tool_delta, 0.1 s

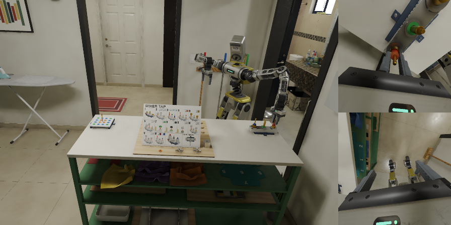R 383 664 2057, 0 100 0, -42 0 91, 110. L 888 833 1566, -1 100 0, -39 0 92, 22. Base. Camera 927, 1 44 90, 100 -3 0

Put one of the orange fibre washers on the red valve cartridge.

R500500500 L500500506500500500493
